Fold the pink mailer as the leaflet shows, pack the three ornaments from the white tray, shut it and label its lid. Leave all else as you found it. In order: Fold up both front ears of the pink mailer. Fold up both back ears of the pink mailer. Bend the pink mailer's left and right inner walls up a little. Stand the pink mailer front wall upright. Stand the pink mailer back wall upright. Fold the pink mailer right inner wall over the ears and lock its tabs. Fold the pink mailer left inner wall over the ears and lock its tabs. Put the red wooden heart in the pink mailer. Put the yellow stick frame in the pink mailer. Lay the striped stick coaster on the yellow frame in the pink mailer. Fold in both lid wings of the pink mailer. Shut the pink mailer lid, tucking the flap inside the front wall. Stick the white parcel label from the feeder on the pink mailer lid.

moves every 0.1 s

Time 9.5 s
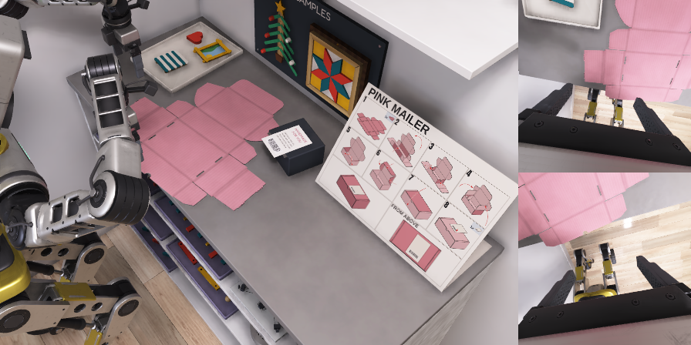C550 R421725456499600501561501421110e437684387 L411725530500600500561500421110e341683542

hold
R500498500 L500498500
R500494500e500494500 L500494500e500494500
R500488500e500487500 L500488500e500487500
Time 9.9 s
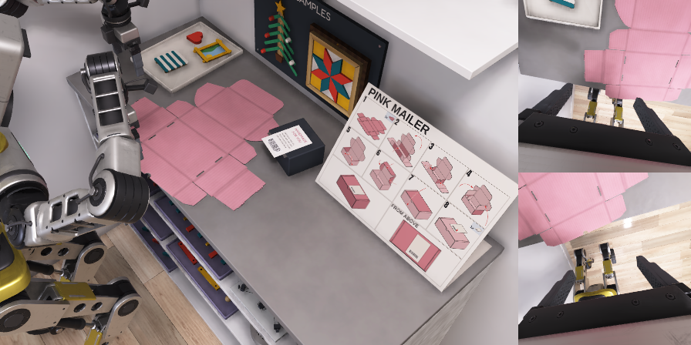C550 R421723456499600501562501421110e437683387 L411723530500600500561500421110e341682542

R500483500e500482500 L500482500e500482500
R500478500e500480500 L500478500e500480499
R500475500e499479501 L500475500e501479499
R500477500e500479500 L500478500e500480499
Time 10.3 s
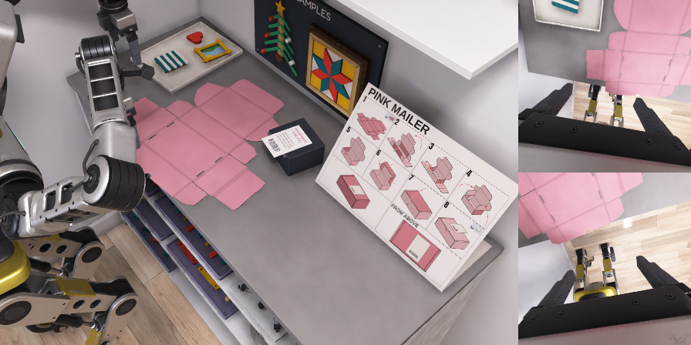C550 R421713455499600501561501421110e437674387 L411713530500600500561500421110e341673541

R500480500e500480500 L500481500e500480500
R500481500e500480500 L500481500e500480500
R500480500e500480500 L500480500e500480500
R500480500e500480500 L500479500e500480500
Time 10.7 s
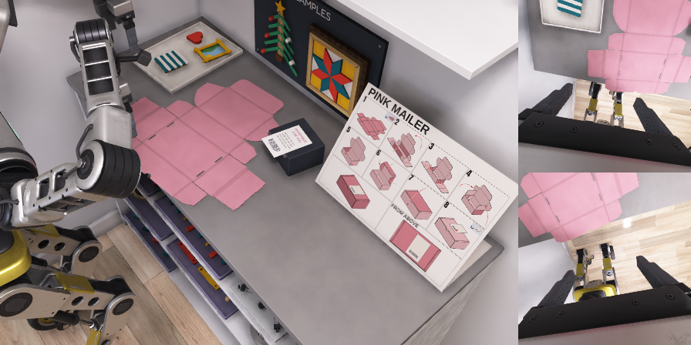C550 R421704455499600501562501421110e437665387 L411704530500600500561500421110e341664541

R500481500e500480500 L500481500e500480500
R500481500e500481500 L500481500e500481500
R500481500e500481500 L500481500e500481500
R500481500e500481500 L500481500e500481500
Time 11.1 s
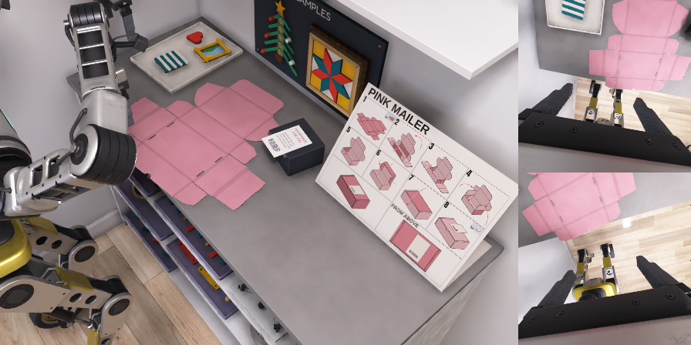C550 R421695455499600501562501421110e437656387 L411695530500600500561500421110e341655541

R500482500e500481500 L500482500e500481501
R500482500e501481500 L500482500e500481501
R500480500e500480500 L500480500e500480500
R500480500e500480500 L500480500e500480500
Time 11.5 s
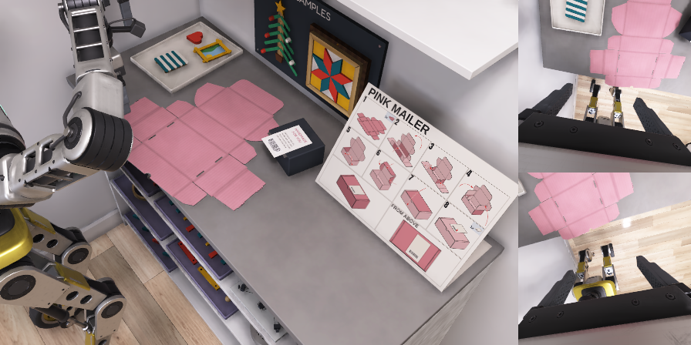C550 R421688456499600501561501421110e437648387 L411688530500600500561500421110e341646541

R500483500e501481500 L500483500e500481501
R500488500e501483499 L500488500e499483502
R500494500e501490499 L500494500e499490501
hold
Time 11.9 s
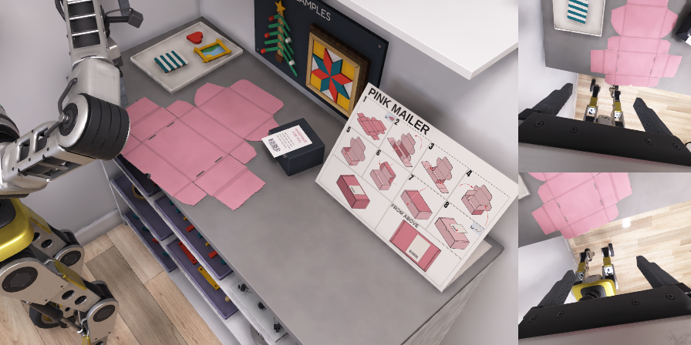C550 R421682455499600501561501421110e437641387 L411682529500600500561500421110e341640542

hold
hold
hold
hold
B500500498
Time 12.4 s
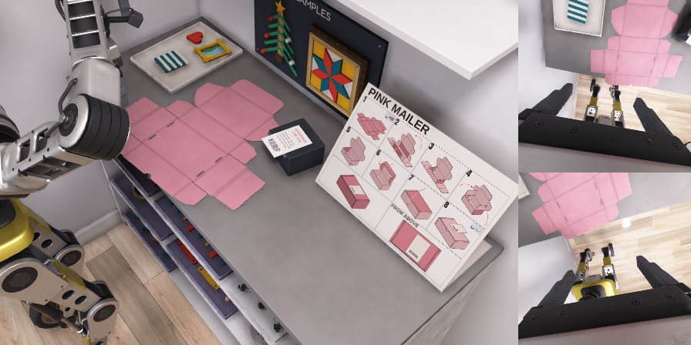C550 R421682455499600501561501421110e437641387 L411682529500600500561500421110e341640542

B500500492
B500500484
B500500476
B500500468
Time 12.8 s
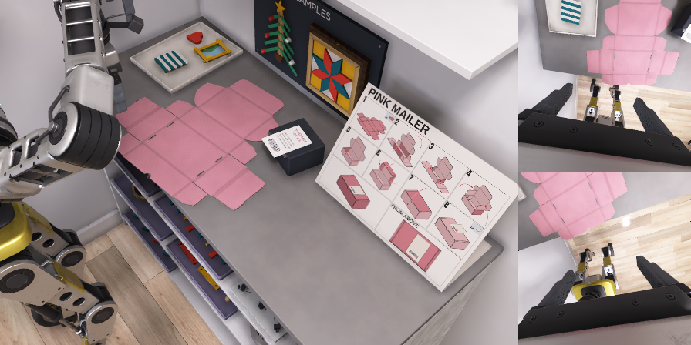C550 R421682451499600501557501418110e435641382 L416682525500600500557500418110e345640542

L501500500 B500500461
R500500499 B500500454
B500500448
L500500499 B500500442
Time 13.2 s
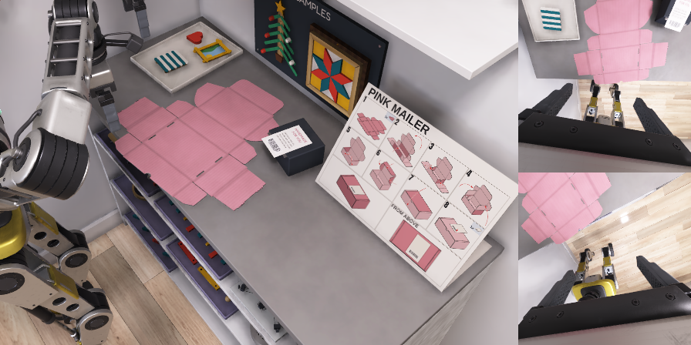C550 R422682438499600501544501410110e426641369 L428682512500600500544500410110e360640539

B500500436
B500500431
L500499499 B500500428
B500500425
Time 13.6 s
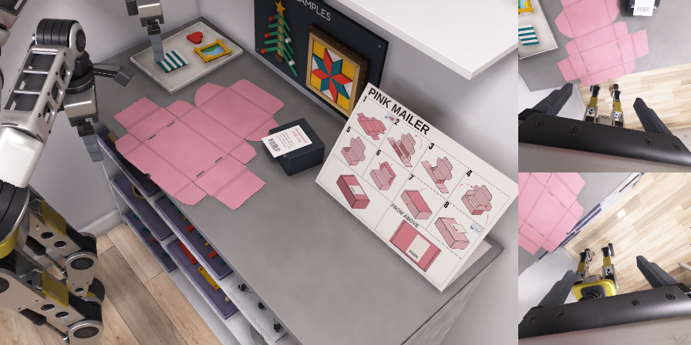C550 R420682419500600501524501403110e409641352 L441682491500600500523500403110e380640532

B500500422
R500500499 L500500500 B500500420
B500500419
B500500419
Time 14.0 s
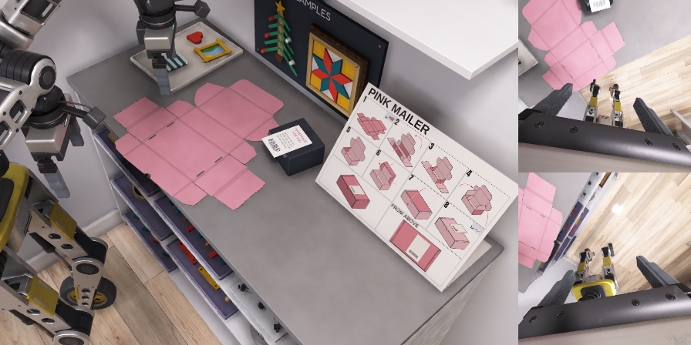C550 R412682399500600501499501400110e386641337 L451682463500600500499500400110e401640519

B500500420
B500500421
B500500423
B500500426
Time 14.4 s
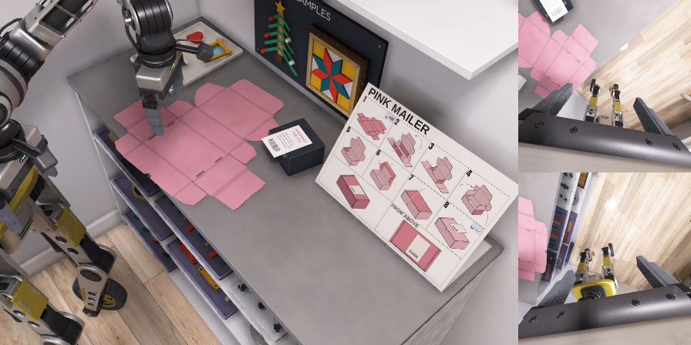C550 R400682382500600501475501403110e359641328 L453682435500600500474500403110e419640500

B500500430
B500500435
B500500440
B500500445
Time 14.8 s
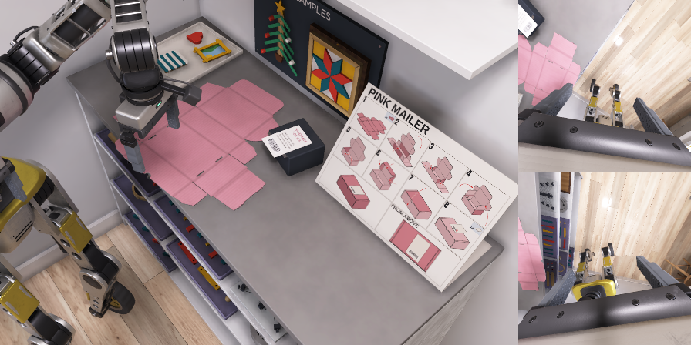C550 R388682371500600501456501410110e336641326 L450682412500600500456500410110e430640482

B500500451
R501500501 B500500458
L501500501 B500500465
B500500473
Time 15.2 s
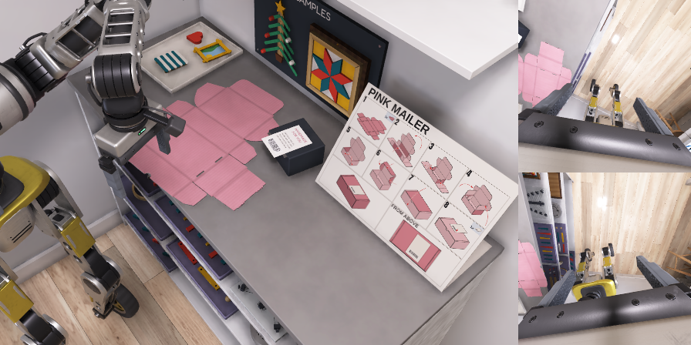C550 R379682365500600501445501416110e321641327 L446682398500600500445500416110e435640470

B500500481
L500500501 B500500488
B501500495
B510500500
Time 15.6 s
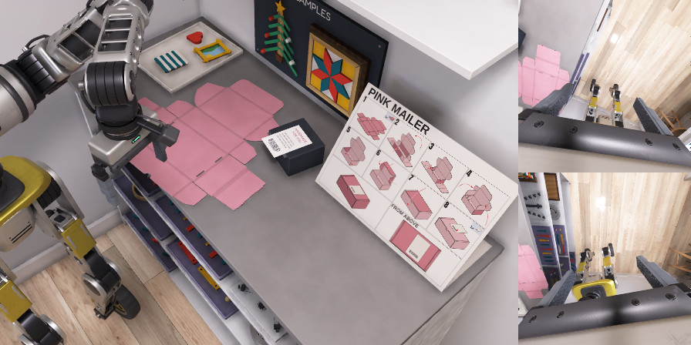C550 R377682364501600501443501418110e316641328 L445682395500600500443500418110e436640466

B525500501
B540500500
B549500500
B552500500
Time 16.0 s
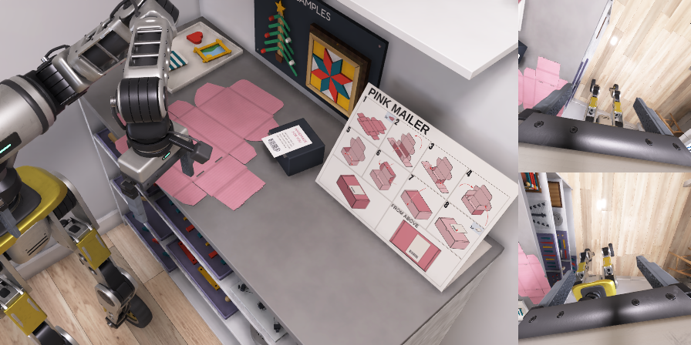C550 R392682353500600501443501418110e329641319 L460682385500600500443500418110e449640457

B547500500
B537500500
R499499501 B522500500
hold
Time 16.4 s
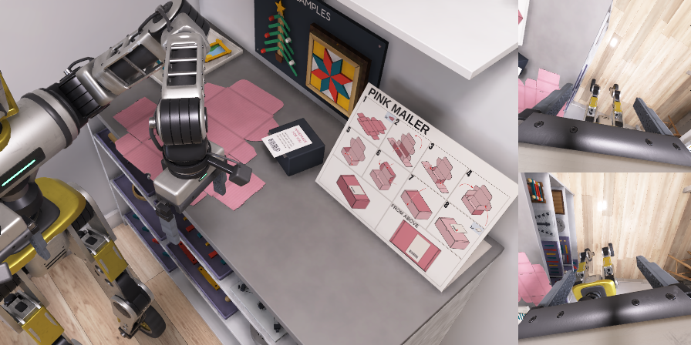C550 R405682345500600501443501418110e343641309 L472683376499600500443500418110e462640447

B498500505
B498500513
B499500521
L503501500 B500500527
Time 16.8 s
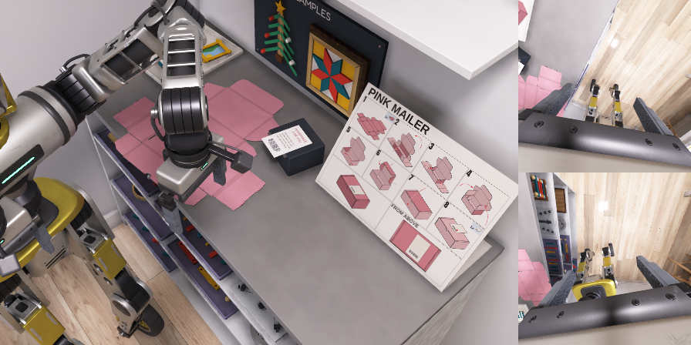C550 R407682348500600501447501415110e347641309 L473682382500600500447500415110e461640451

B501500534
B501500541
R501500501 B500500547
B500500553
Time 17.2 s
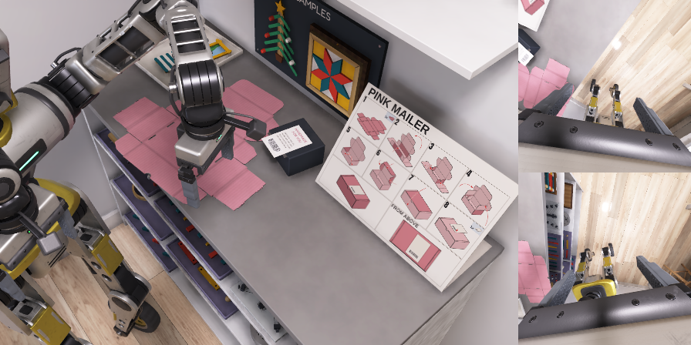C550 R416682354500600501458501409110e361641308 L477682397500600500458500409110e457640463

L500500501 B500500559
B500500564
B500500568
B500500571
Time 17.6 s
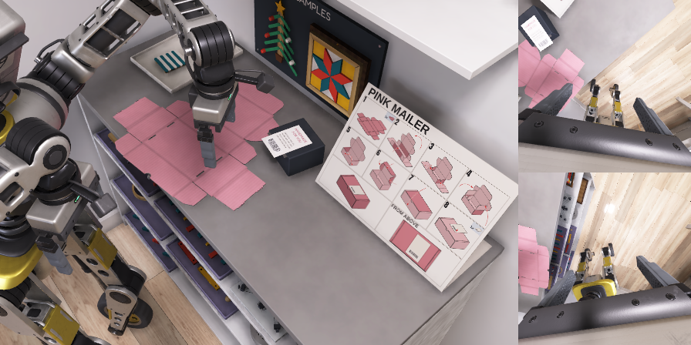C550 R429682366500600501478501403110e383641309 L480682421500600500478500403110e447640481

B500500575
B500500578
B500500580
B500500581
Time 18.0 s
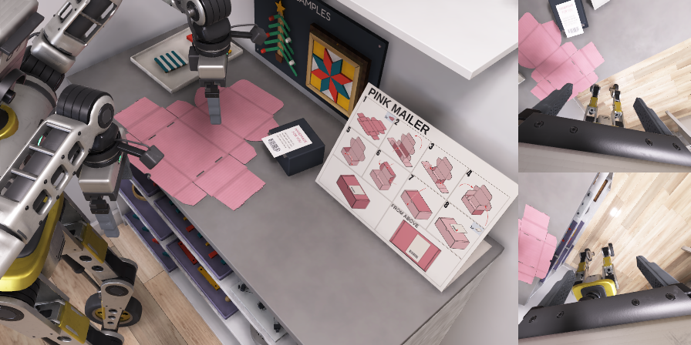C550 R439682382500600501499501400110e409641317 L477682446500600500499500400110e430640499

R500500500 B500500581
L499500500 B500500581
B500500581
B500500579
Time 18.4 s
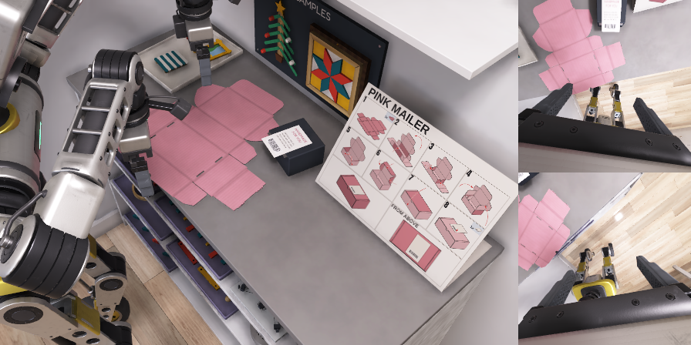C550 R447682404499600501527501404110e434641332 L466682477500600500527500404110e408640513

B500500577
L500500500 B500500574
B500500571
B500500567
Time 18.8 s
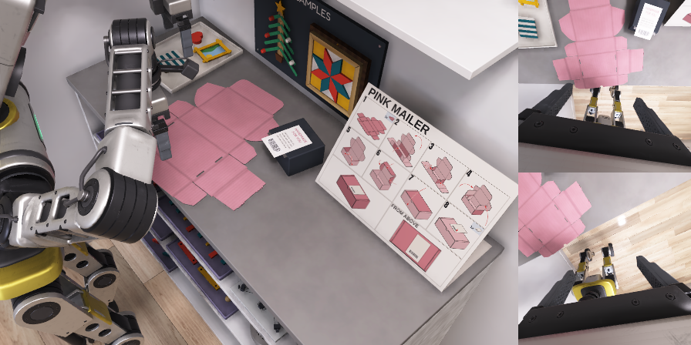C550 R448682424499600501548501412110e452641351 L450682498500600500548500412110e386640521

B500500563
B500500558
B500500552
B500500546
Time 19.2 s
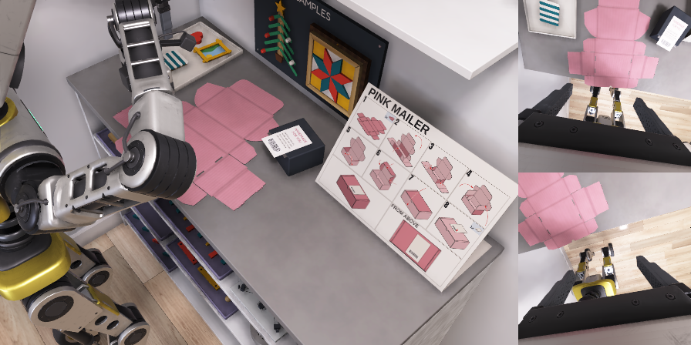C550 R447682438499600500562501422110e463641368 L435682512500600500562500422110e367640524

B500500540
L501500499 B500500533
R500500499 B500500526
B500500519
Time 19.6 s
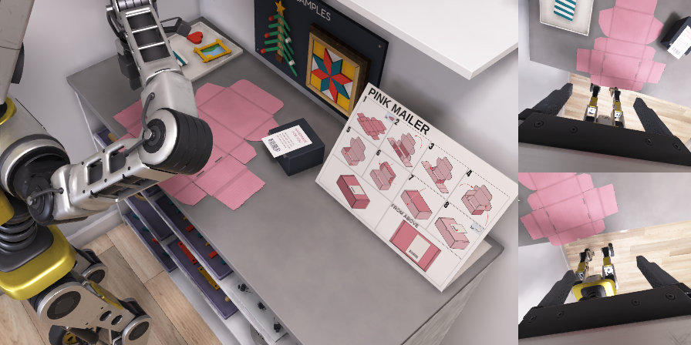C550 R445682446499600500570501428110e468641379 L427682519500600500570500428110e356640523

B500500512
hold
hold
hold
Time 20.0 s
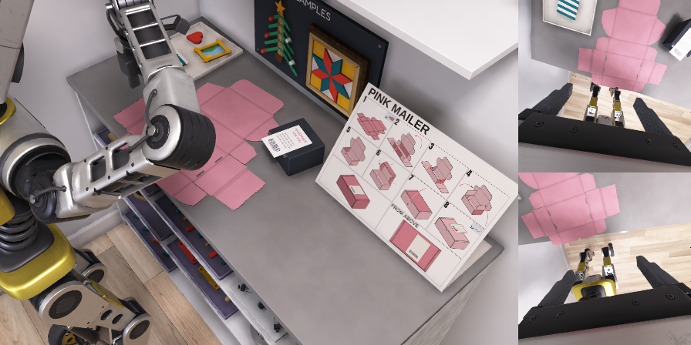C550 R444682447499600500571501429110e469641381 L425682519500600500571500429110e354640523

hold
L502501498499499499500
L504503495497498498500
L507506492496497497500
